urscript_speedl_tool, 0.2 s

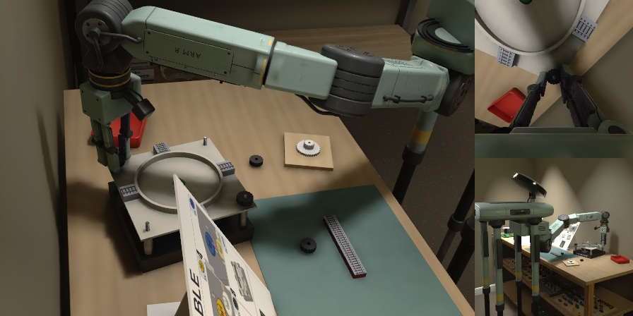R -166 597 728, 0 100 0, -61 0 -80, 24. Base. Camera 703, 5 63 78, 100 -7 0

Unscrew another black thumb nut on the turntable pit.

speedl(in_tool([-0.004, 0.001, 0.000, 0.04, -0.02, 0.58]), a=5)
rq_move(173)
set_base([0.000, 0.000, 0.00])
